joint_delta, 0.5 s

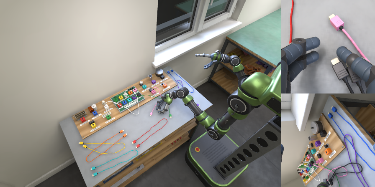R joints -7 -2 136 40 -49 143, 562 -70 1024, 69 37 -62, -44 -46 -77, 126, tips 0 -75 145, 12 74 146, -12 74 146. L joints 5 -4 114 149 69 -31, 481 414 826, -7 75 -65, 98 -7 -19, 24, tips 0 21 145, 12 -20 147, -12 -20 147. Torso joints 537. Base. Camera -53 923 1995, 51 -33 -79, -56 -83 -2

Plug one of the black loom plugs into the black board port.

Rt500500500i500500500m500499500 L471478512479506531501t500500500i500500500m500500499 B500500500
